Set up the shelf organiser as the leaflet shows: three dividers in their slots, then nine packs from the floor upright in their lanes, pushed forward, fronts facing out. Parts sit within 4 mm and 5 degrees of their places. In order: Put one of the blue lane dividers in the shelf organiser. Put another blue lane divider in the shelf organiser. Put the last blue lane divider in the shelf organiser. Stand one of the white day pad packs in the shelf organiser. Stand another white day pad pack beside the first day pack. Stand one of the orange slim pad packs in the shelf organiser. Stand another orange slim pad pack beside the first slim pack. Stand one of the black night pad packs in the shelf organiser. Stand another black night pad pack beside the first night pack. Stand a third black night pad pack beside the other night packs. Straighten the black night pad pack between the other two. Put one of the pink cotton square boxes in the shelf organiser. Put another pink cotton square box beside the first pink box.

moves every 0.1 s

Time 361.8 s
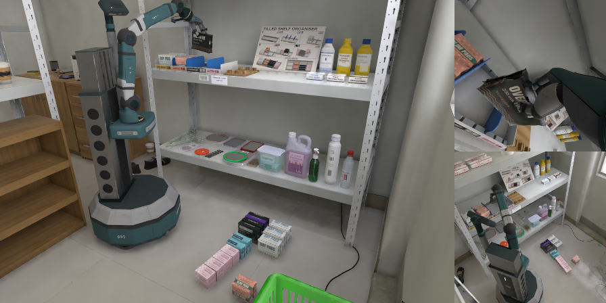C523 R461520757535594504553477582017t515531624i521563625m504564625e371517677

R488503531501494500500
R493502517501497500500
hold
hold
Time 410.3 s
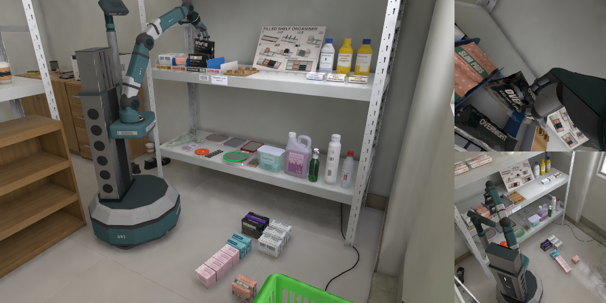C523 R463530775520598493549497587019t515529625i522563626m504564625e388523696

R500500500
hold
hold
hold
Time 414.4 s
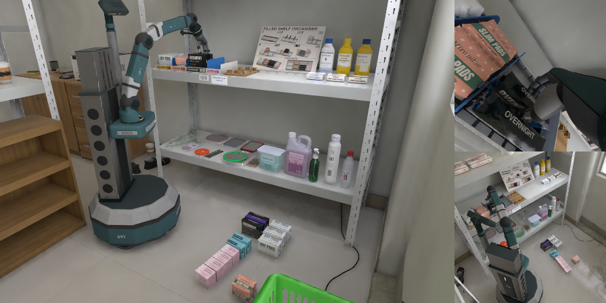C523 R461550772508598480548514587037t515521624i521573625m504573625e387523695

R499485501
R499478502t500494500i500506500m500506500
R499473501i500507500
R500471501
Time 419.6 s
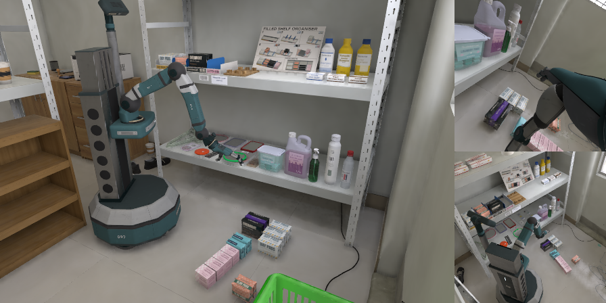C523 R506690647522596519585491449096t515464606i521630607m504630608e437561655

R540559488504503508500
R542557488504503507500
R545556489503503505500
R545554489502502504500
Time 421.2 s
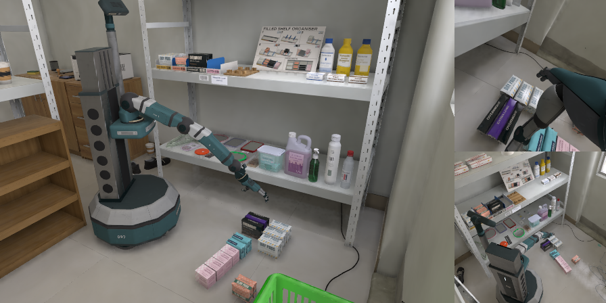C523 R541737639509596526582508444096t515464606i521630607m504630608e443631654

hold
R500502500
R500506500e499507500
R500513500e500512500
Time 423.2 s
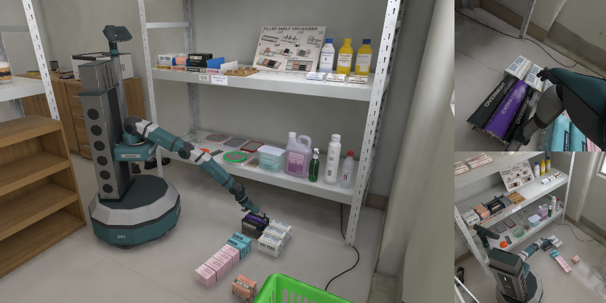C523 R541775639509596526582508444096t515464606i521630607m504630608e441670654

R500511500e505504499
Re504500499
R500501500
hold
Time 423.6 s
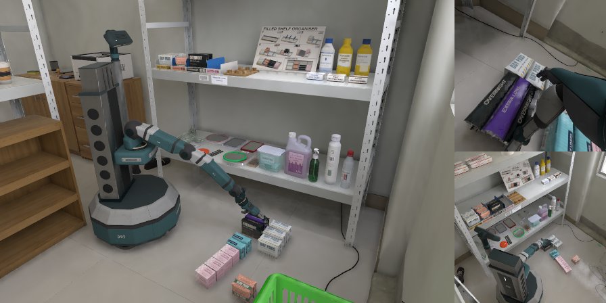C523 R541777639509596526582508444096t515464606i521630607m504630608e443671654

hold
hold
R499503500
R498506499
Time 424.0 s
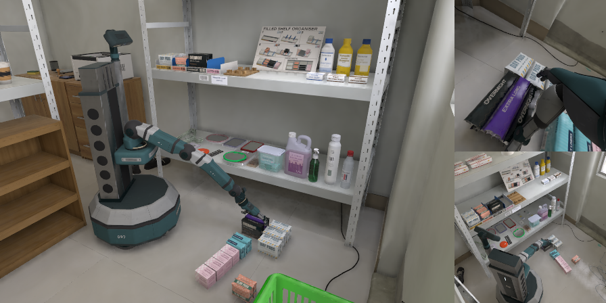C523 R541778639509596526582508444096t515464606i521630607m504630608e443672654

R496510499
R495512500
R493514502
R492513504
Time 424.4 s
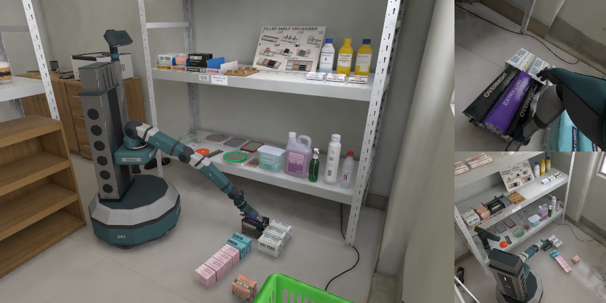C523 R539783639509596526582508444096t515464606i521630607m504630608e441676654

R490512506501500500500
R489510508
R485508510501500500500
R482506513
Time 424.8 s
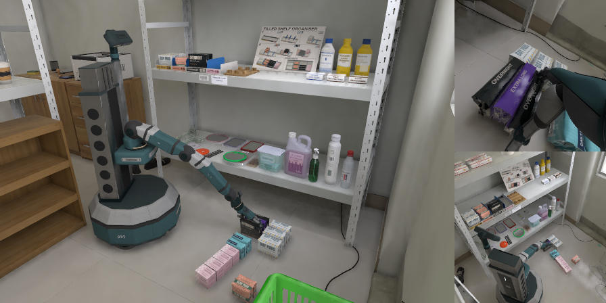C523 R534787642509596527582508444096t515464606i522631606m504632607e442673655

R478503516502500500500m500498501
R474502519502501499500
R470501521502501499500i499498501
R468501523502500500500
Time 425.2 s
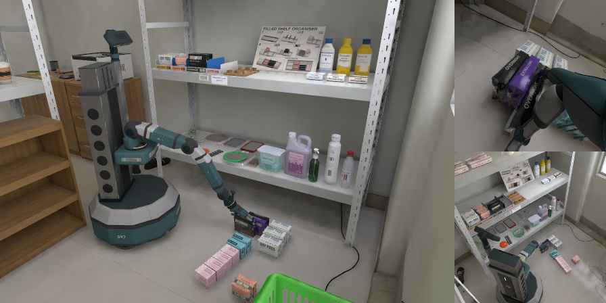C523 R523787649512595529582507443096t515464606i521631606m504632607e446661656

R468501525503500500500i499498502m500497502
R468501525503500499500
R469501524503500499500
R471502523503500500500
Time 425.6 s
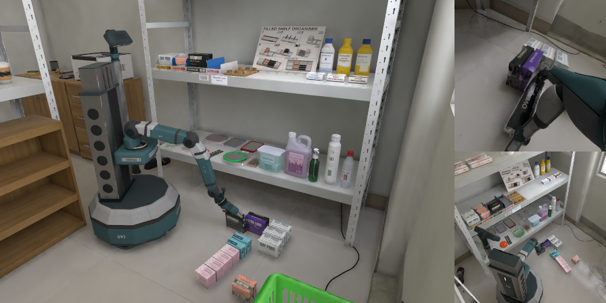C523 R510787658514594532582507443096t515464606i521630607m504631608e448654659

R474501521503500500500i500498501
R477500518502500500500
R484496514502500500500m500498501
R491492510501500500500m500498501
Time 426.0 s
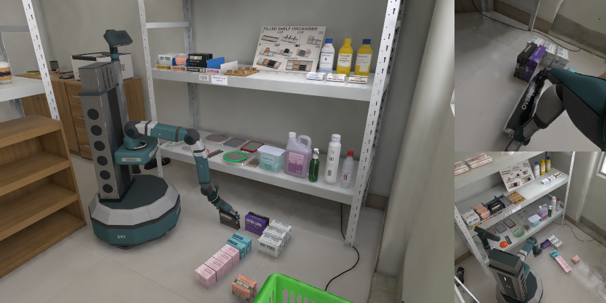C523 R500786665515593534582508443096t515464606i521629607m504630608e449650662

R497484504499498500500
R503478499496494500500t500504504i500494505m500493505
R507477496490487501500t500512510i500489510m500488510
R507481496484479502500i500489509
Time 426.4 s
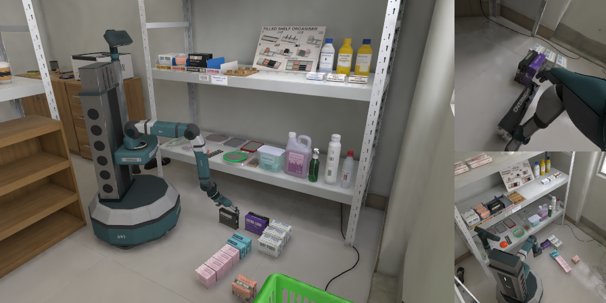C523 R500778665512595528587504451096t515467610i521624612m504624613e449642663

R505488498479472504500t500510508i500487509m500489509
R504494501475466504500t500507504i500485509m500488508
R502498503474464503500i500487507m500488506
R500500504474464501500t500504502i500487505m500487504
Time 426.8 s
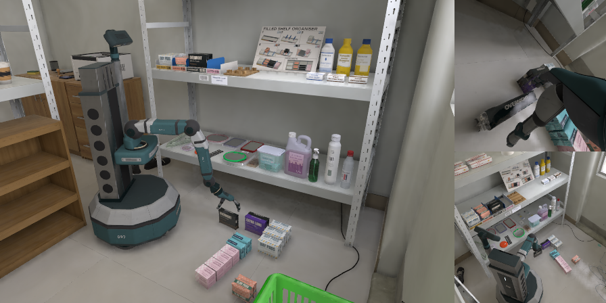C523 R501775663501600496600499496096t515479618i521608623m504610624e449638664

R498501505474466497500t500505502i500488502m500487501
R497502505474467494500t500507504i500490501m500489501
R497502504474470491500t500508504i500488500m500488500
R496503503474473488500t500511504i500496500m500489500
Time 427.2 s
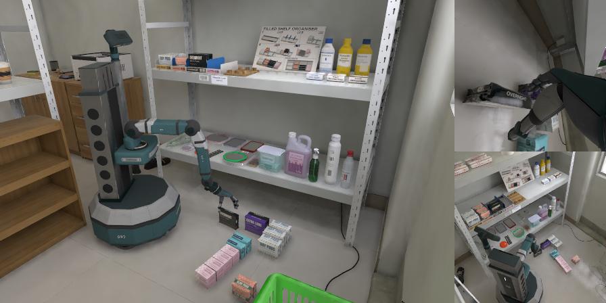C523 R501775664519591463590499544094t515485622i521594626m504595625e450640668

R495504502476477485500t501513503i500496500m500495500
R496503502479481485500i500497500m500496500
R496503501484487488500t500512500
R498502500490492492500t500504500i501500500m500499500
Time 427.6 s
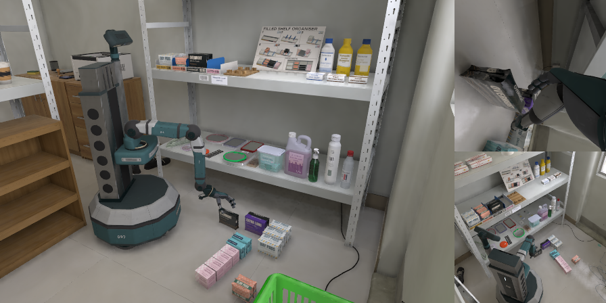C523 R501776664548570447574500568074t515499625i521588626m504588625e450648670

R499501500495497496500t500503500i500497500m500497500
Rt500502500i500499500m500499500
R500500500500500500500
Rm500501500
Rt500503500
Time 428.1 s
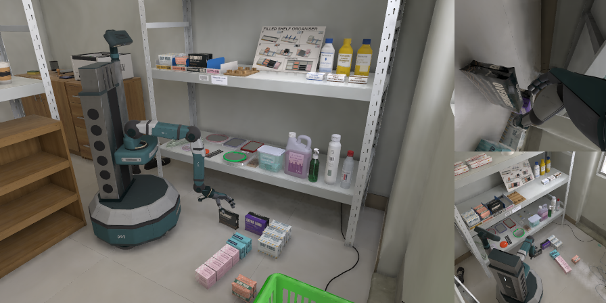C523 R501776664552566446572500570067t515505625i521587626m504587625e449650670

Rt500501500i500498500m500499500
Rt500505500i500496500m500498500
Rt500499500i500499500m499500500
R500501500t500501500i500502500m500501500
R500504501
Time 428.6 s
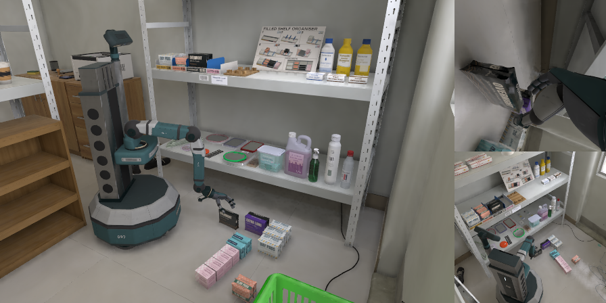C523 R501776664552566446572500570065t515506625i521586626m504587625e449650670

R500507503
R500513504500499500500
R501518504t500503500i500496500m500495500
R500521504
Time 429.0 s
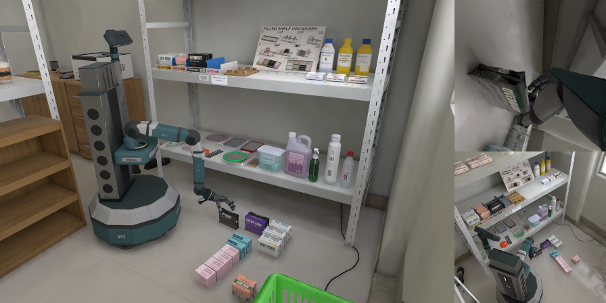C523 R501782665553566446571500570062t515507625i521585626m504585625e449655671

R500520503i500496500m500495500
R500515501t500503500i500495500m500496500
R500509501t500509500i500490500m500491500
R499504501t500510500i500488500m500488500
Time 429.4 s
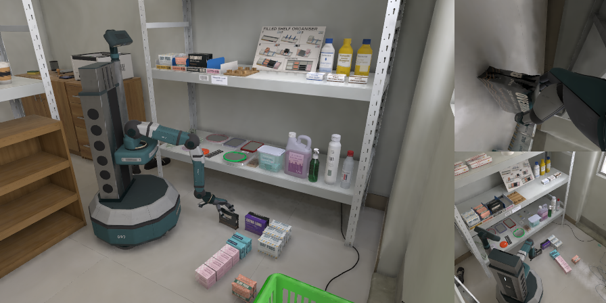C523 R501788666553566447571500571049t515513625i521577626m504577625e447662671

R500501501500500499500t500510500i500495500m500495500
Rt500505500i500495500m500495500
Rt500503499i500496499m500498499
Rt500504500i500497500m500497500
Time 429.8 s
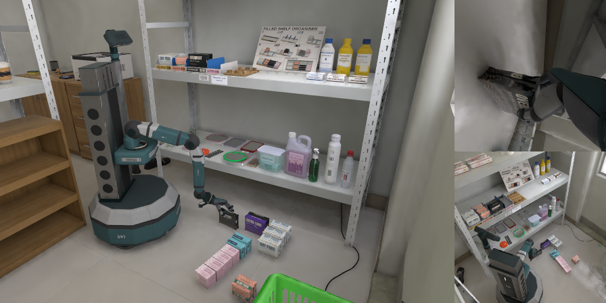C523 R501788666553566447571500571035t516521625i521570625m504571625e447663672

Rt500504499i500498499
Rt500507499i500497500m500498500
R500500500500500501500t500508498i500495499m500497499
R500500500502502502500
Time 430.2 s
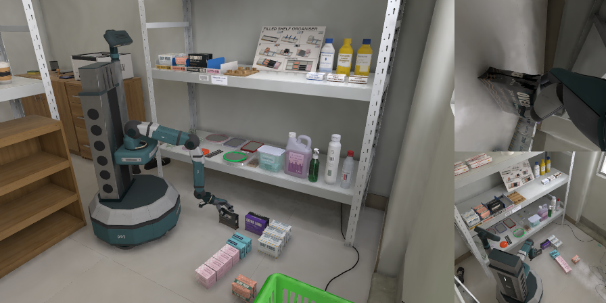C523 R501788666553566447571500570027t516526624i521567625m504569625e447662672

R501499500506504504500t500505499i500496499m500497499
R503497500511508508500t500502500i500498500m500498500
R505497500515512512500t500500501i500499500m500499500
R506497500519516514500
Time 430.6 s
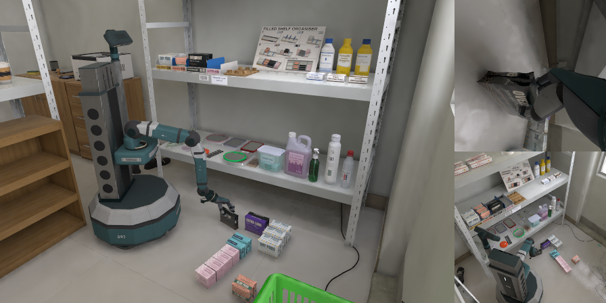C523 R501788666536581454580499560026t516526624i521566625m504568625e448657671

R506497500522520514500
R507496500523524512500t500501500m500499500
R508497500524527510500
R507498499524529508500
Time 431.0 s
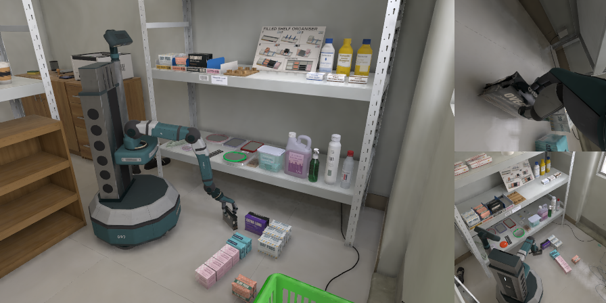C523 R503788667508597477597498526027t515525625i521566625m504568625e449651669

R507498498524531505500
R506499497524532502500
R505500497522530499500t500501499
R504500498516522498500i500500501
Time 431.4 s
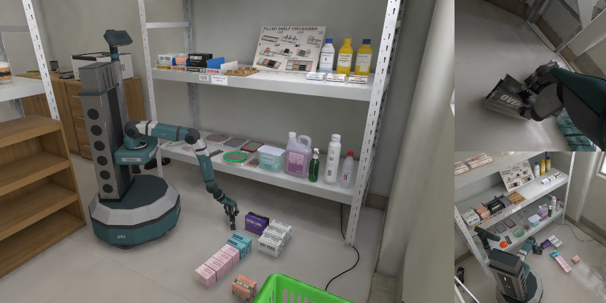C523 R506787667503600508598499482028t515524624i521567625m504567625e449651666

R504500500508511499500t500501500
R503500502499498501500t501500500i500502500m500502501
R501500503492488502500t500497500i500505499m500505500
R500499503490486502500t500495500i500507500m500507501
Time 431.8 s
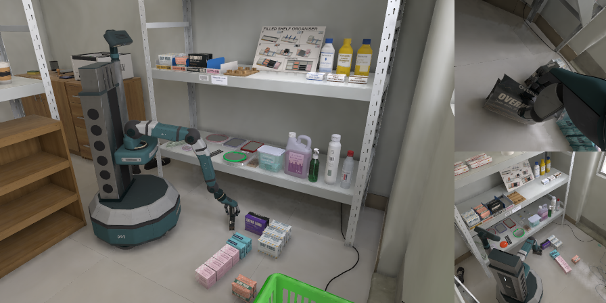C523 R506788668501600505599500487033t515522624i521570625m504570625e449652666

R500499502493489501500i500506500m500506500
R501500501496494500500
hold
hold
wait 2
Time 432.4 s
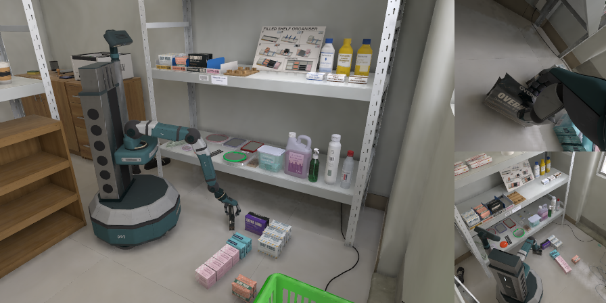C523 R507787668500600500600500495042t515518625i521575625m504575625e449652667

R499499501499498500500
R499499501498496501500
R499500502497495501500
R498500502496495500500
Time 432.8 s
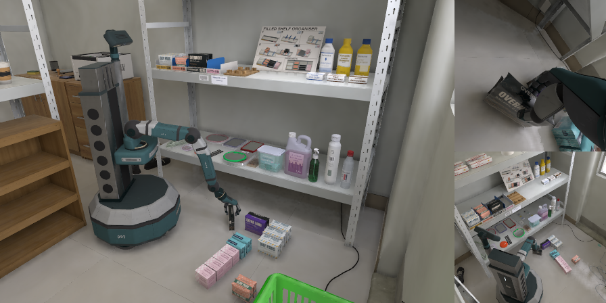C523 R506787668500600496600500500042t515518625i521575625m504575625e449651668

R498500502497495500500
R499499502497496500500
R500500501498497500500
R500500501
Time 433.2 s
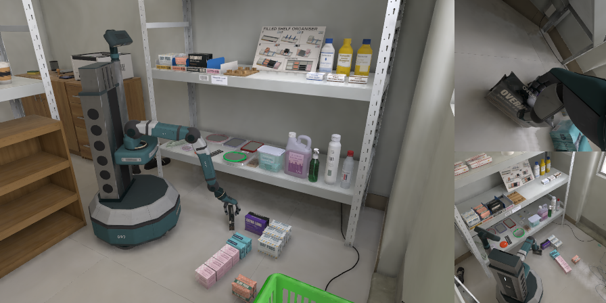C523 R506787669500600493600500506042t515518625i521575625m504575625e449651668

hold
Rt500507500i500494500m500494500
Rt501503500i500499500m500499500
Rt501507499i500496500m500498500
Rt500505500i500495500m500495500
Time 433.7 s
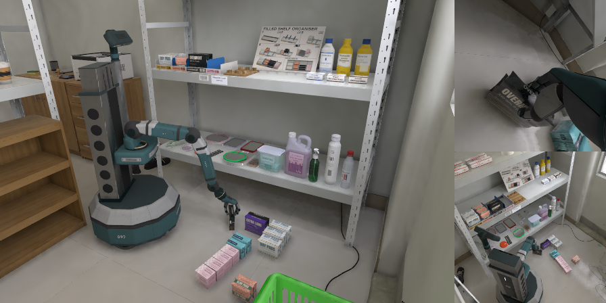C523 R506787669500600493600500506035t515523624i521572625m504573625e449651668

Rm500495500
Ri500494500m500495500
Rt500505500i500494500m500495500
Rt500503499i500498499m500499499
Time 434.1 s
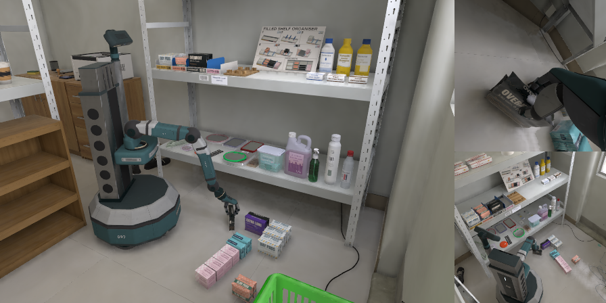C523 R506787669500600493600500506027t515525625i521567626m504567625e449651668

Rt501508498i500495498m500498499
Rt501511497i500493498m500497499
hold
hold
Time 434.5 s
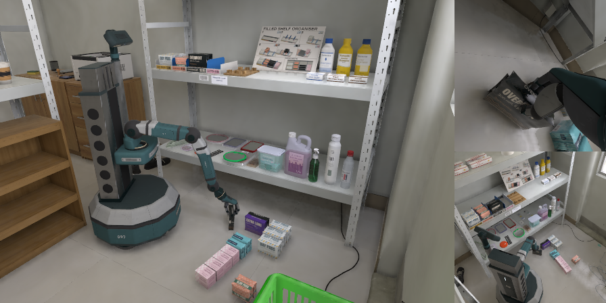C523 R506787669500600493600500506020t516530624i521564625m505565625e449651668

Rt500506499
hold
hold
Rt500506499
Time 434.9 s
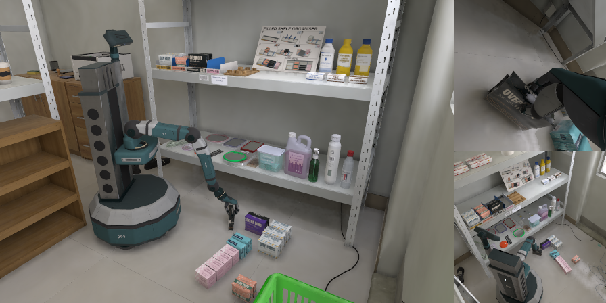C523 R506787669500600493600500506018t515531624i521564625m505565625e449651668

hold
R500498500m500498500
R500493500e500493500
R500487500i500495499e500487500
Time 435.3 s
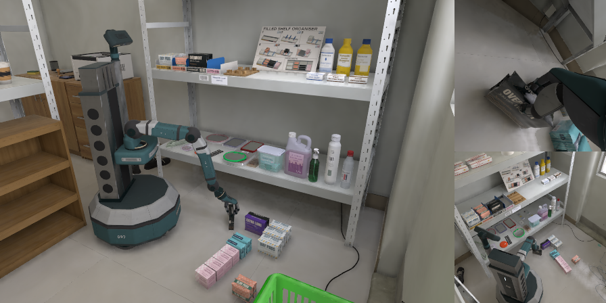C523 R506786669500600493600500506018t516531624i521564625m505565625e449650668

R500481500t500506498m500498499e500481500
R500476500m500497499e500476500
R500473500e500473500
R500474500e500474500
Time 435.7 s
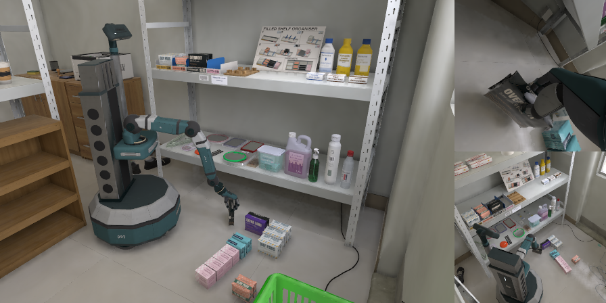C523 R506776669500600493600500506016t515532624i522563625m504564625e449640668

R500476500i499495499e500476500
R500477500e500477500
R500478500e500478500
R500479500e500479500
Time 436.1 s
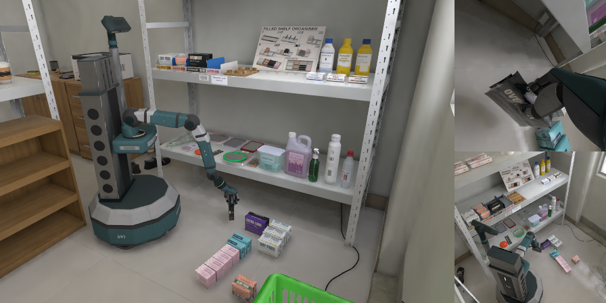C523 R506766669500600493600500506016t515532624i521563625m504564625e449630668

R500479500e500479500
R500479500t500505499e500479500
R500480500e500480500
R500481500e500481500
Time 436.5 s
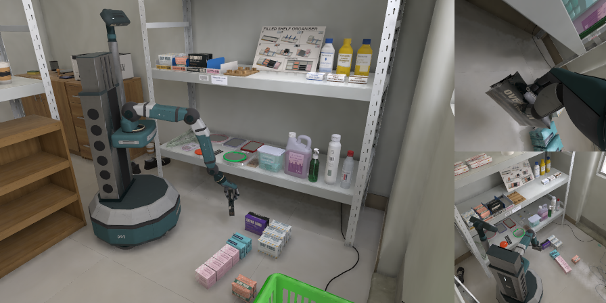C523 R506757669500600493600500506016t515532624i521563625m504564625e449621668

R500482500i500496499e500482500
R500482500t501505499e500482500
R500483500t501504499m500499500e500483500
R500484500i500497499e500484500
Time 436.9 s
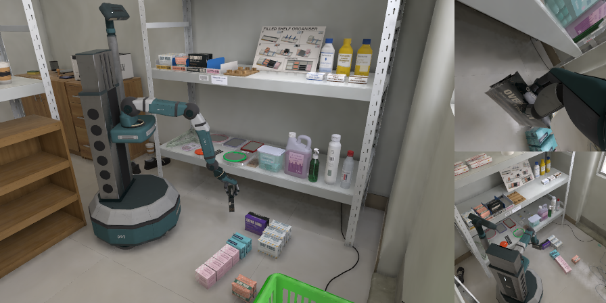C523 R506750669500600493600500506017t515531624i521563626m504564625e450613668

R500487500e499487500
R500492500t500503499e499492500
Ri500497499
hold
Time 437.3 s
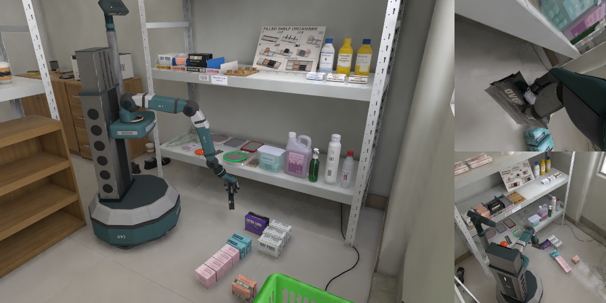C523 R506747669500600493600500506018t515530624i521563625m504564625e449610668

Rt501505499
Rt501506499i499496499
Rt501507499i499495499m500498499
hold
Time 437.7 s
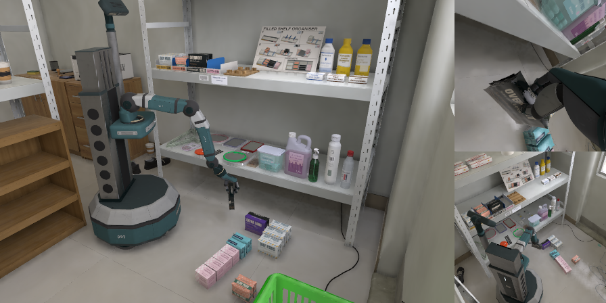C523 R506747669500600493600500506017t515531624i521563625m504564625e449610668

hold
R500490500t501504499i500496499
R499478500t501503499i500497499
R497461500500500499500t501502500m500499500
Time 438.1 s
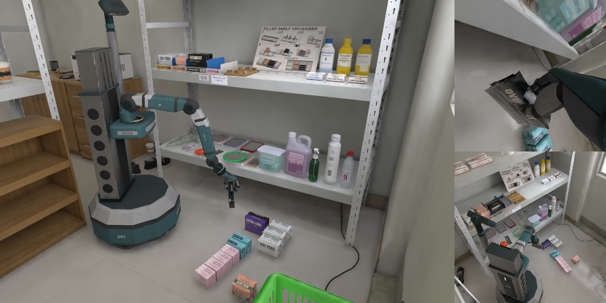C523 R506742669500600493600500506017t515531624i521563626m504563625e450606668

R494447500500500499500i500498499
R491435500500500498500t500502500
R488431501499499497500
R486429501499499496500i500498500
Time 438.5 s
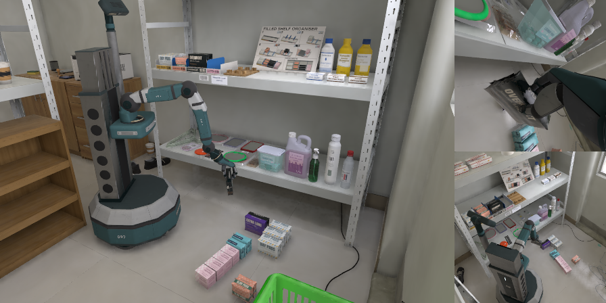C523 R502717669504600492600496506019t515530625i521563625m504563625e447580668

R485429501499499496500
R485428501500500495500
R486428502500499495500
R489429502499499495500
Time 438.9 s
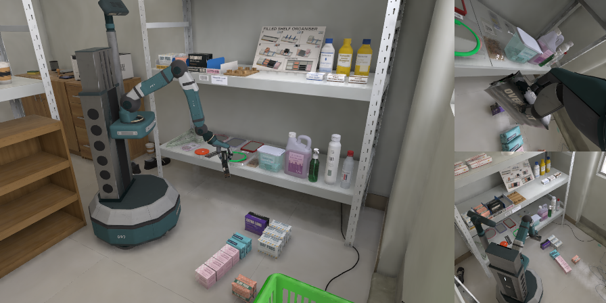C523 R496686669513599491599488507019t515530625i521564626m504563625e435553669

R491428502499499495500
R493427502499499495500
R494428503499498497500
R495428503499498498500
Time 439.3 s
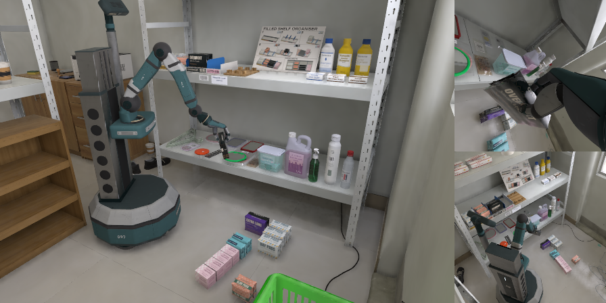C523 R493656670520598490598481509019t515530625i521564626m504563625e413532670

R496427503499498499500
R497427503499498500500
R498426503499498500500
R498426503499498501500
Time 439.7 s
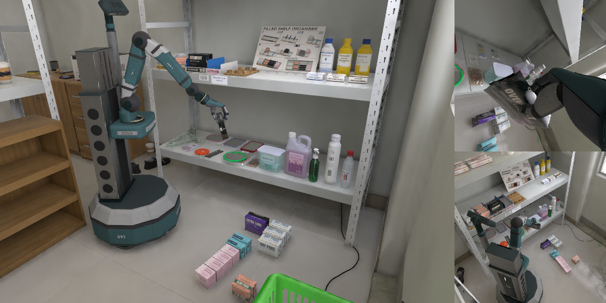C523 R492625671522597489597480512019t515530625i521564626m504563625e388520671

R499426503499498501500
R499427504499498500500
R499427505499498500500
R499427507499497500500
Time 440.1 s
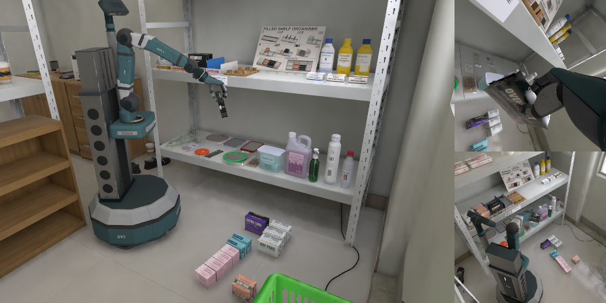C523 R491594673522597488597480516019t515530625i521564626m504563625e370517672

R499428509499497500500
R497429512499496500500
R497430515498495501500
R496432520498494500500
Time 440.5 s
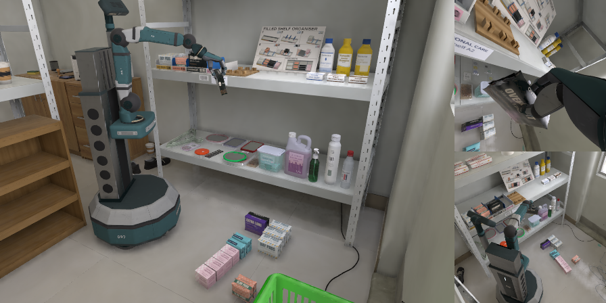C523 R490563678522597487596481522019t515530625i521564626m504563625e363516672

R495434526499493500500
R493439533499491500500
R492444540499490500500
R491452548500488499500
